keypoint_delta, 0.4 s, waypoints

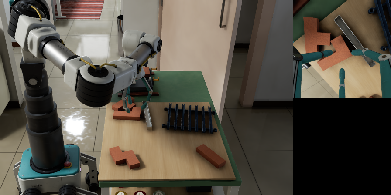R -36 774 1157, 0 100 0, 46 0 -89, 57, tips 0 -35 199, 30 18 199, -31 17 199. Camera 840, 1 53 85, 100 -2 0

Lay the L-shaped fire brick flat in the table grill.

R501530501498500505501500497t500500500i500500500m500500500
